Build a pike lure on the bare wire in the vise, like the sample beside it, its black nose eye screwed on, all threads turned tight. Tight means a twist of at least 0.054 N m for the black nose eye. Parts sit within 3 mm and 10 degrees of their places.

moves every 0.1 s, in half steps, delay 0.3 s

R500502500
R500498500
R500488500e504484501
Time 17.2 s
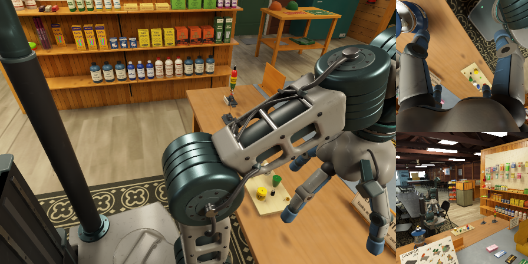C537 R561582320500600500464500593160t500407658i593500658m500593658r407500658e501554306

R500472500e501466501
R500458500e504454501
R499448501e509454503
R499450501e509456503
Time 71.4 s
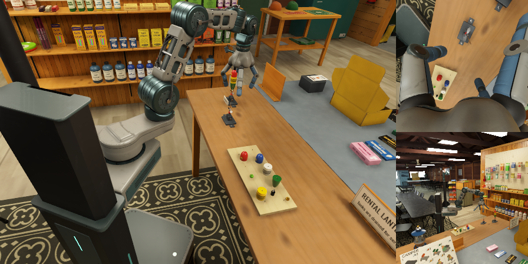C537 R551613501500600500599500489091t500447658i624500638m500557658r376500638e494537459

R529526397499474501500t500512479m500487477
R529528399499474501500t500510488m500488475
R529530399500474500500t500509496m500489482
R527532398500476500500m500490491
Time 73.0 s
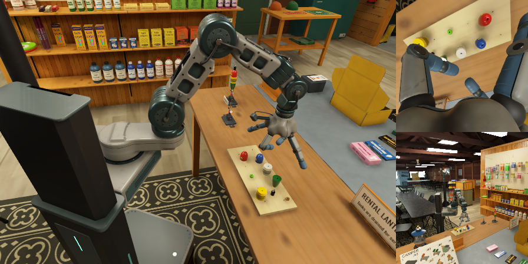C537 R576641414499600501578500562023t500479627i625500638m500521627r376500638e515539413

R525556415503474503500
R522554426506476506500
R517548443506478506500
R511538460501482501500
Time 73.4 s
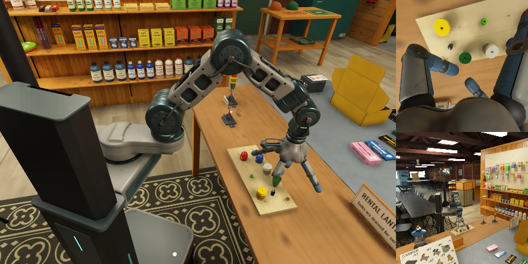C537 R581651397499600501567500574023t500479627i625500638m500521627r376500638e522544405

R505524477499490499500
R503510491500496497500
hold
R500502500500500500500
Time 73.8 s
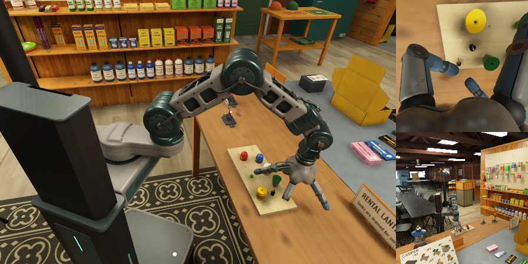C537 R584660386495600503555500583023t500479627i624500638m500521627r376500638e529554395

hold
hold
R501516499
R501532499
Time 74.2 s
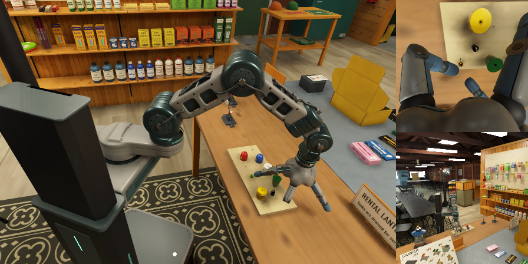C537 R584661386495600503555500584023t500479627i624500638m500521627r376500638e529554394

R501544499
R499546499
R499540499
R501534499
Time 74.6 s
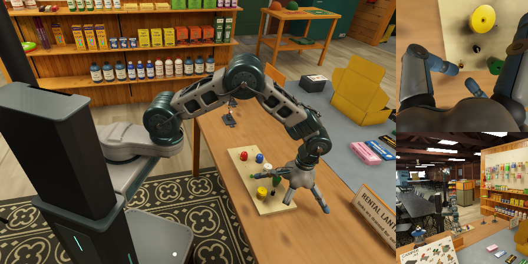C537 R584666386495600503555500584023t500479627i624500638m500521627r376500638e531557394

R503528500
R500522500
R499512501
R499510501r501500501
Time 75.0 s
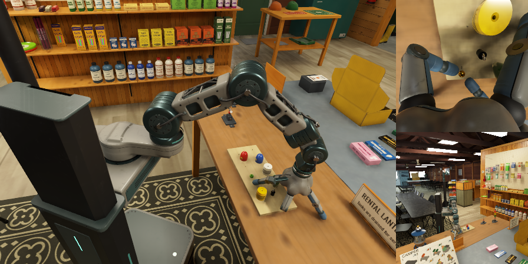C537 R584673385495600503555500584023t500479627i625500638m500521627r376500638e534562393

Ri498500502
Rr502500502
hold
Rt500505501m500495501r501500501
hold
Rt500505500m500495500
Rt500505500m500495500
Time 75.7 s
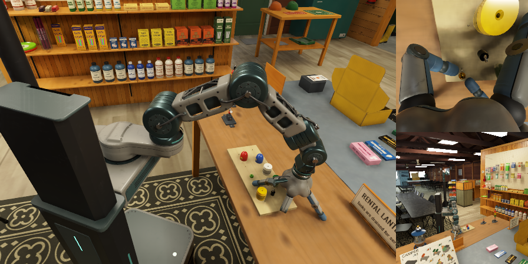C537 R584673385496600503555500584023t500479627i626500637m500521627r375500637e534562393

Rt500505500m500495500
Rt500501500m500500501
Rt500500499i497500503m500499498r503500502
Ri494500505m500498498r506500505
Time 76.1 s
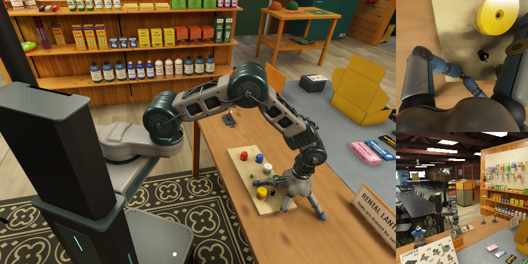C537 R584673385496600503555500584011t500485627i626500636m500516627r375500637e534562393

Rt500501499i493500506m500497498r506500506
hold
R497506500m500498499
R497502500
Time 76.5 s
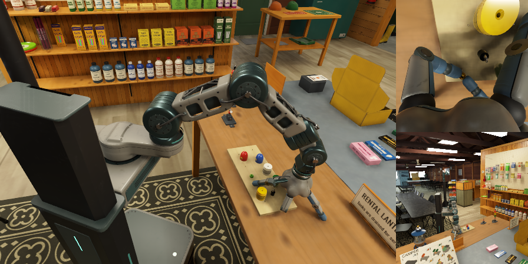C537 R584673385496600503555500584010t500486627i626500637m500515627r375500637e534562393

R499496501r507500507
R499488501
R500480500i493500506r508500506
R499472499i493500505r505500504
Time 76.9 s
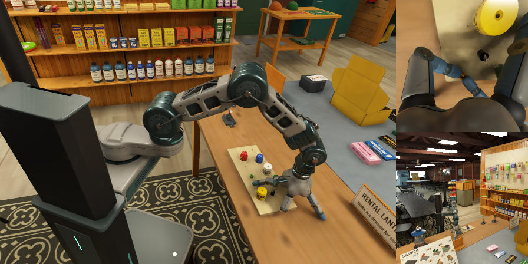C537 R584673385496600503555500584009t500486627i625500637m500514627r376500638e534562393

R500474500i493500505r504500503
R500486500i493500505r505500504
hold
Ri495500503r502500501
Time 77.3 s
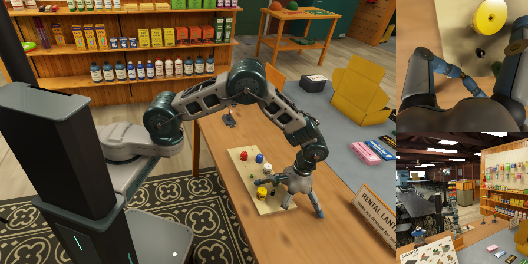C537 R584668385496600503555500584009t500486627i616500645m500514627r385500646e532558394

Ri496500503r498500498
R500500500
R500486503r502500501
R497468509r505500503
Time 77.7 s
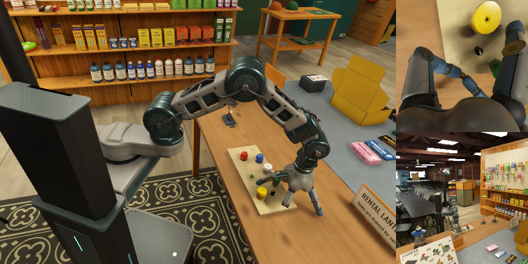C537 R584667385495600503555500584009t500486627i610500649m500514627r389500649e532558394

R492442526497500497500
R486420543496500493500
R482414561496500493500
R481420571497500497500
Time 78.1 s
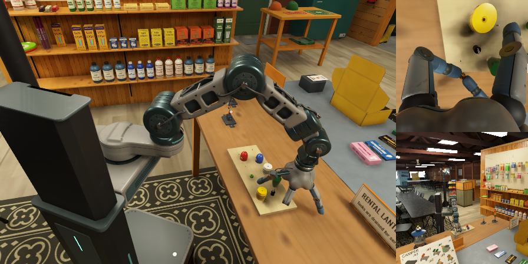C537 R584663386496600503555500584009t500486627i607500651m500514627r389500649e531556395

R478430579
R477438586
R474444589
R474450592
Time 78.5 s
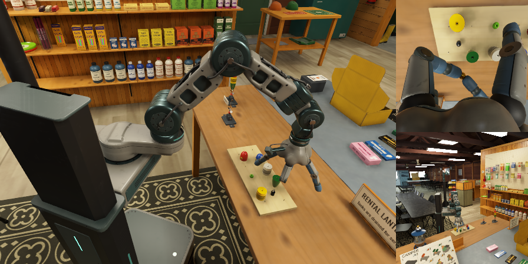C537 R580644399500600500555500583009t500486627i607500651m500514627r392500650e518541406

R474456595
R472460599
R471464601
R471466601
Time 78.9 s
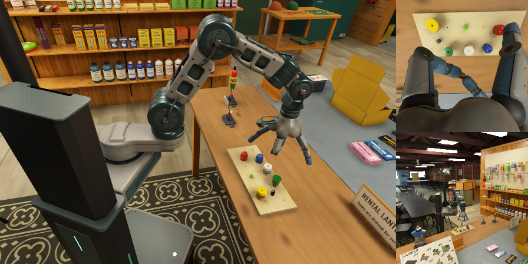C537 R576634416500600500555500583009t500486627i607500651m500514627r392500650e512536414

R471470601e472492537
R471474601e475494537
R471476601e478496540
R471478603e482496544
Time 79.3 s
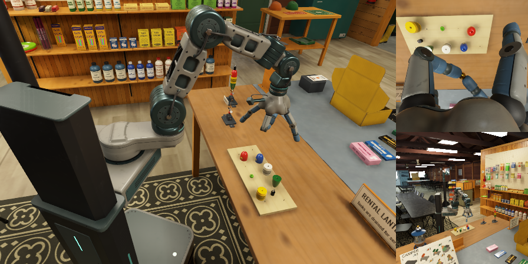C537 R569624439500600500555500583009t500486627i607500651m500514627r392500650e503533425

R470480605e483500545
R471484603e488502547
R471486603
R470488605
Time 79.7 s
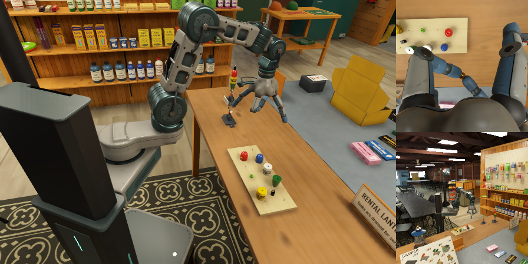C537 R563620458500600500555500583009t500486627i607500651m500514627r392500650e500532432

R470490605
R470492605
R471496606
R471498603
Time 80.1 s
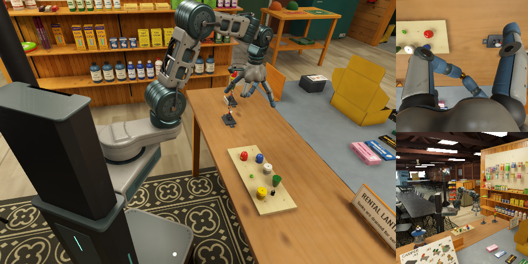C537 R557616480500600500555500583009t500486627i607500651m500514627r392500650e498533443

R472500594
R477502581
R482504561
R489504543
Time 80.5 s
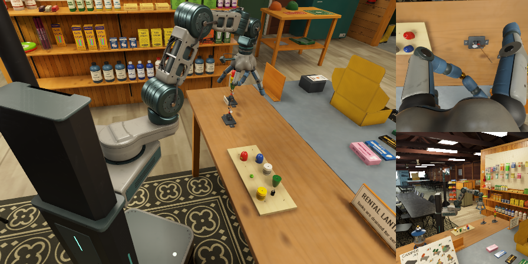C537 R550614504499600500555501583009t500486627i607500651m500514627r392500650e497538458

R493502521
hold
R500502500
hold
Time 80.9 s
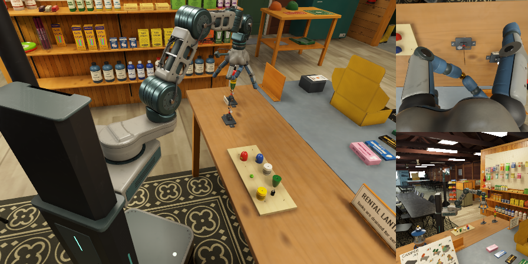C537 R547614515499600500555500583009t500486627i607500651m500514627r392500650e497540464

hold
R500516500
R500528500
R500534500
R500532500
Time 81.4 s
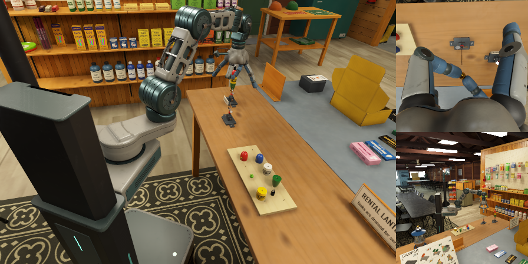C537 R547614516500600500555500584009t500486627i607500651m500514627r392500650e497541465

R500526500
R500520500
R500516500
R499514499
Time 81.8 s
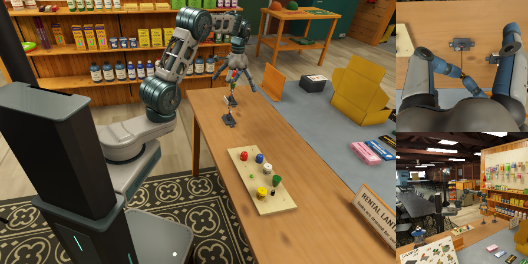C537 R547621516499600500555500584009t500486627i607500651m500514627r392500650e498542466

R499518499
R500524500
R500536500
R500548500
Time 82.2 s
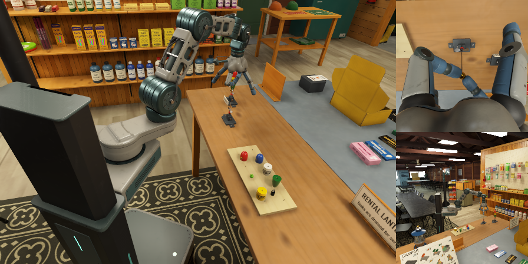C537 R547623516499600500555500584009t500486627i607500651m500514627r392500650e498542466

R500556500
R500558500
R500554500
R500544500
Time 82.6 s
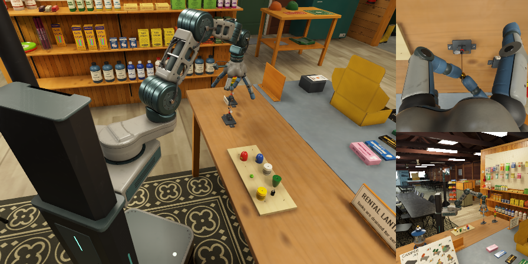C537 R547632516499600500555500584009t500486627i607500651m500514627r392500650e500544468

R499526499
hold
R500502500
hold
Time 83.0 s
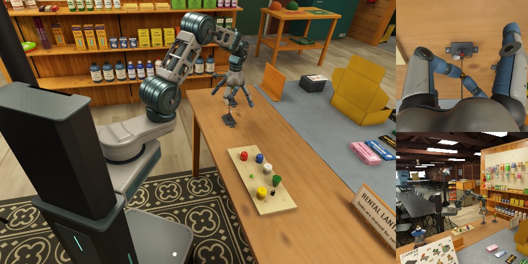C537 R547641516499600500555500584009t500486627i607500651m500514627r392500650e502546469

hold
Rt500499503i499500500m500500502r502500501
Rt500484520i496500502m500515519r505500503
Rt500458532i491500505m500545533r510500506
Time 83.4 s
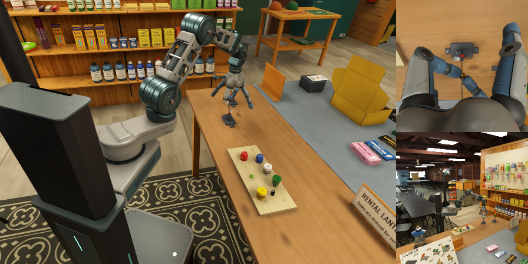C537 R547642516499600500555500584009t500486627i607500651m500514627r392500650e502547470

Rt500436526i489500506m500566528r512500506
Rt500439509i490500505m500561512r510500505
hold
Ri497500501m500518497
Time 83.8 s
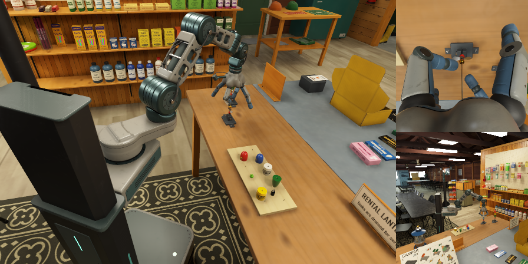C537 R547642516499600500555500584042t500468649i603500653m500529646r397500653e502547470

Rt500495498m500509497
hold
R500494500t500511500i488500500m500490499r512500500
R500480500t500513500
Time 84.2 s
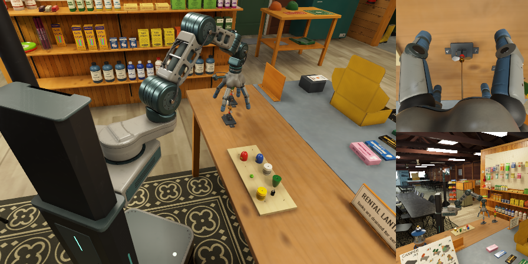C537 R547642516499600500555500584160t500408658i594500658m500590659r406500658e502546469

R500458500t500512500i489500499m500489500r510500499
R500434500t500511499i490500499m500489499r510500499
R500414500t500512500i489500500m500489500r511500500
R500400500t500512500i488500500m500489500r511500500
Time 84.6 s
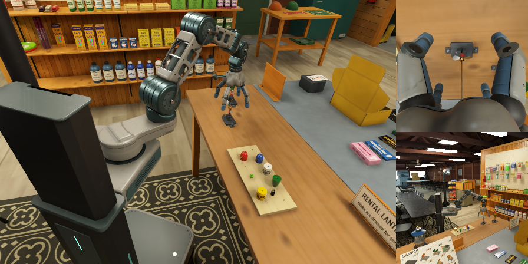C537 R547639516499600500555500584145t500418658i583500658m500582658r417500658e501545468

R503406483t500513500i488500500m500488500r512500500
R510428456499504499500t500512500i489500500m500488500r511500500
R521458425500508500500t500512500i488500500m500488500r511500500
R526484405499510501500t500512500i488500500m500488500r511500500
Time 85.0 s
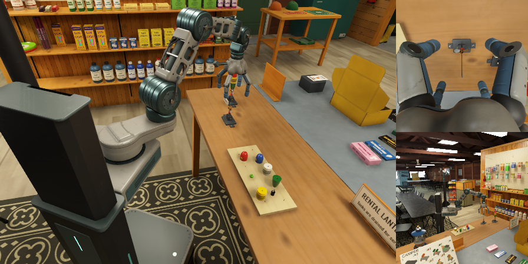C537 R547620516500600501555500584118t500433658i570500658m500570658r429500658e497540465

R530502392499510501500t500512500i488500500m500488500r512500500e504478431
R529510391499512501500t500512500i488500500m500488500r512500500
R529514391500512500500t500512500i488500500m500488500r512500500
R527516392500512500500t500512500i488500500m500488500r512500500
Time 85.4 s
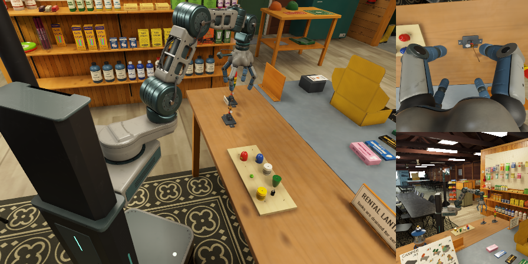C537 R551612500500600500559500581088t500449658i556500658m500555658r442500658e496535453

R527518392500510500500t500505500i487500500m500487500r513500500
R529522391499510501500t500505500i488500500m500493500r513500500
R527526392499512501500i494500500m500494500r506500500
R527528395499512499500t500501499i498500499m500498499r502500499
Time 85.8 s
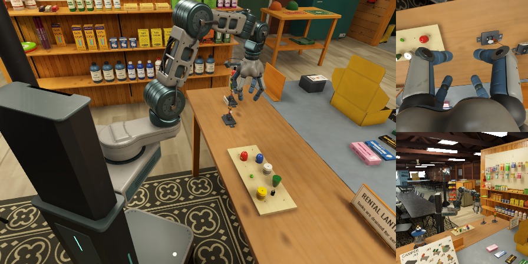C537 R556614480500600501565499576062t500462658i544500658m500543658r455500658e497533443

R527528395499512499500t500506498i491500497m500489497r509500497
R527530395500512500500t500501500i499500500m500499500r501500500
R527536395500512500500t500505499i491500498m500492498r509500498
R529540397500510500500t500498501i503500501m500503501r498500501
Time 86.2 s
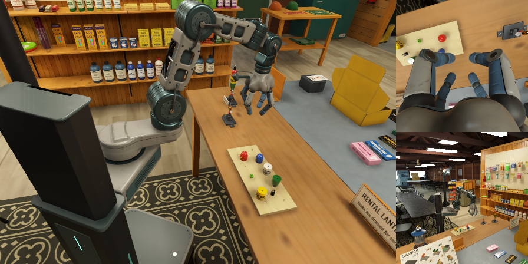C537 R563620455500600500572500570048t500467657i534500657m500534657r465500657e499532430

R527542398499510501500i503500501
R526544399499512499500
R526550402499512499500
R523556405500512500500
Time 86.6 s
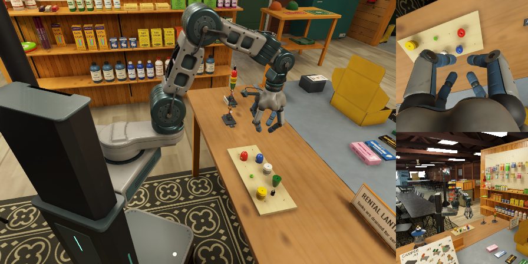C537 R568626436500600501576500565039t500470656i528500656m500528656r471500656e503533423

R523558414500512500500
R519554426499512499500
R512546445499510499500
R510538462499508499500
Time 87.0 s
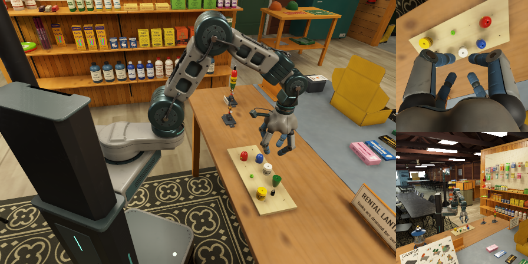C537 R574636415499600500581500558045t500468657i532500657m500532657r468500657e511536414

R507526479
R503512491
hold
hold
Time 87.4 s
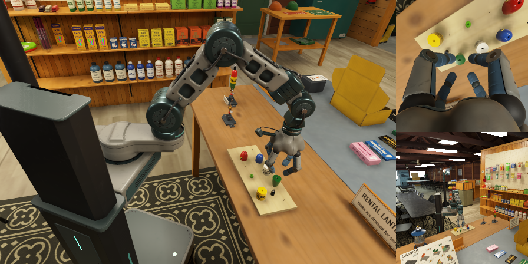C537 R577645403499600500586500552045t500468657i532500657m500532657r468500657e518541408

hold
R500518500
R500534500
R500546500
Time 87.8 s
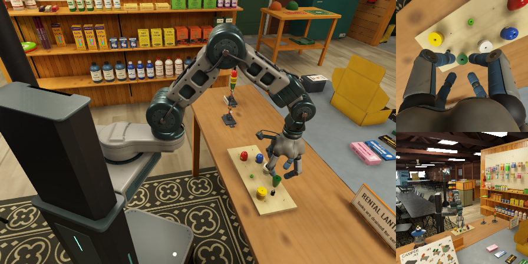C537 R577647401500600500586500551045t500468657i532500657m500532657r468500657e519541407

R500546500
R499540501
R499532501
R500522500
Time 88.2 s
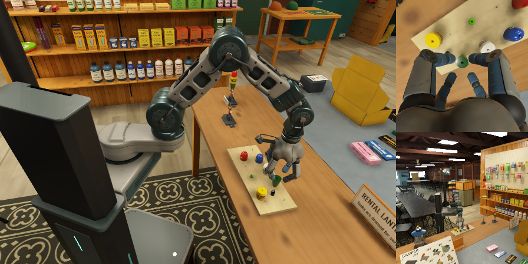C537 R577654401500600500586500551045t500468657i532500657m500532657r468500657e522545407

R500514500
R500508500
R500504500
hold
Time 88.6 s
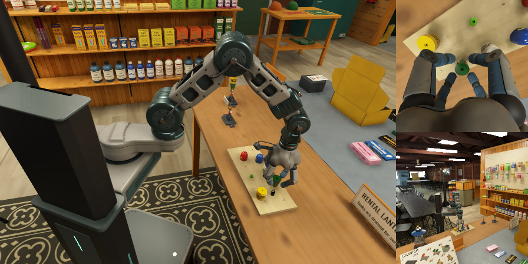C537 R577659401500600500586500551045t500468657i532500657m500532657r468500657e524547407

hold
Rt500505500i495500500m500496500r504500500
hold
Rt500505500i495500500m500496500r505500500
Rt500505500i495500500m500496500r505500500
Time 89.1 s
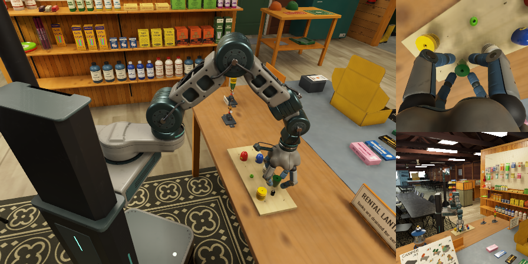C537 R577660401500600500586500551045t500468657i532500657m500532657r468500657e525547407

Rt500505500i495500500m500496500r504500500
Rt500505500i495500500m500496500r505500500
Rt500505500i495500500m500496500r505500500
Rt500501500i499500500m500501500r505500500
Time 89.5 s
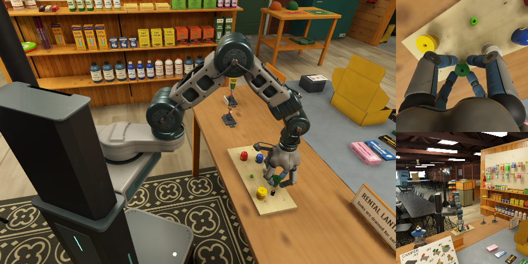C537 R577660401500600500586500551032t500476657i525500657m500526657r474500657e525547407

Rt500502499i496500498m500496498r504500498
Rt500505497i491500496m500492496r507500496
R500502500
R500498500
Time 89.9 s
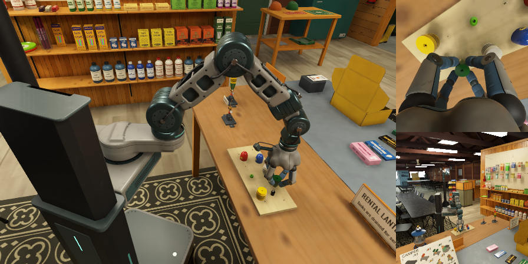C537 R577660401500600500586500551029t500478658i524500658m500526658r476500658e525547407

R500490500m500493498
R500480500
R499466504
R496450510
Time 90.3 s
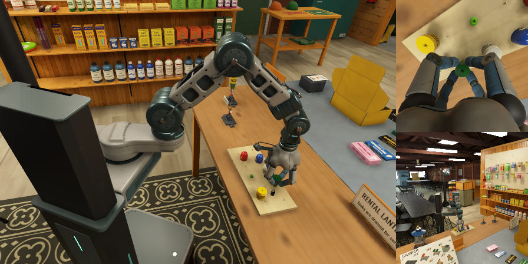C537 R577659401500600500586500551027t500479657i523500657m500524657r477500657e524547407

R493432524
R490418541
R485414558
R481418571
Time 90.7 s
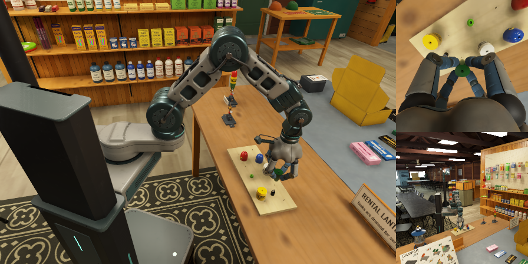C537 R577648404500600500586500551027t500479657i523500657m500524657r477500657e519541409

R479428581e451474533
R478436588
R475444591
R474448598
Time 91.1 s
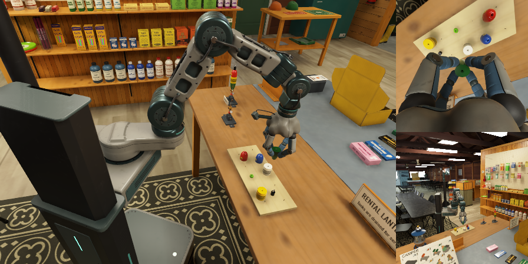C537 R574632415500600500586500551027t500479657i523500657m500524657r477500657e511536414

R474454601
R474460601
R474464601
R471468603
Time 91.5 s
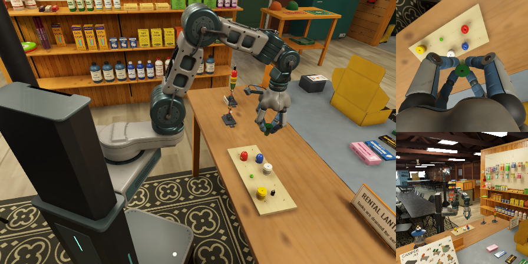C537 R568619438500600500586500551027t500479657i523500657m500524657r477500657e501532425

R473472605
R471476606
R471478606
R473482608
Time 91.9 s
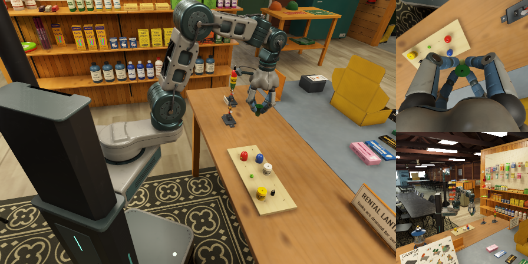C537 R562612459500600500586500551027t500479657i523500657m500524657r477500657e496531434

R473484608
R473488608
R470490608
R470494608
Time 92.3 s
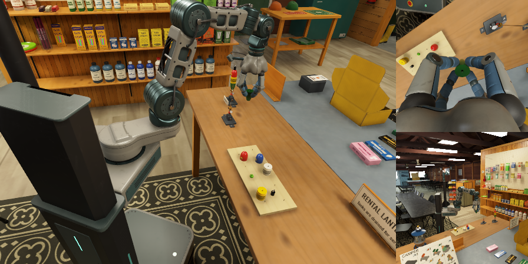C537 R557607479500600500586500551027t500479657i523500657m500524657r477500657e495532442

R473498602
R477502589
R481502571
R485504552
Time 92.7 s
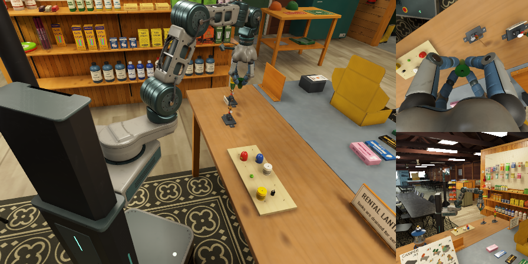C537 R550605501500600500586500551027t500479657i523500657m500524657r477500657e495535454

R492504531
R497502514
hold
Rt500503499i492501496m501493497r506501498
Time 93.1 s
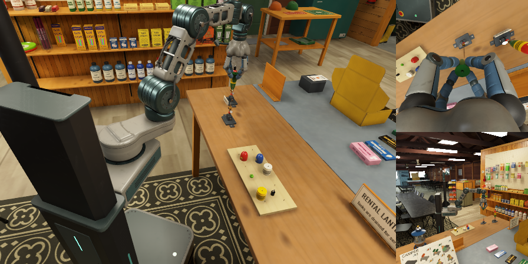C537 R546605516500600499586500551027t500479657i523500657m500524657r477500657e495540465

hold
R501504499
R500510497
R499518499
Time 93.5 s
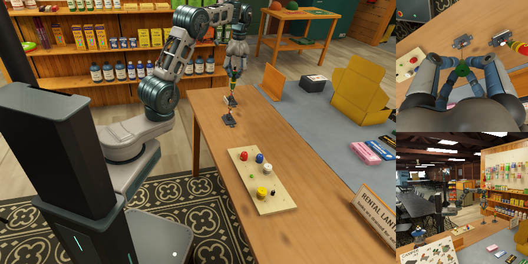C537 R546605516500600500586500551027t500478657i522500657m500524657r477500657e495540466

R499518499
R499518499
R500516500
R500516500
